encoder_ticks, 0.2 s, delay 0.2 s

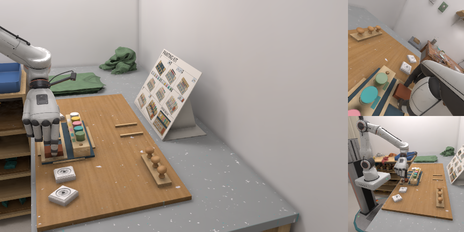R joints -20 3 124 -63 77 98, 494 15 855, 0 0 -100, 22 -98 0, 24, tips 21 36 176, 22 98 178, 9 64 89, -14 61 80, -31 60 72. Torso joints 391. Base. Camera 733 -1030 1416, 14 91 -40, 99 -14 4
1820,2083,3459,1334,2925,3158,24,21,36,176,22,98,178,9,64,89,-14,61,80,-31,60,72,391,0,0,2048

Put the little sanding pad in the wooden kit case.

1819,2080,3458,1333,2929,3155,9,21,44,175,23,89,177,9,64,89,-15,61,79,-31,60,72,391,0,0,2048
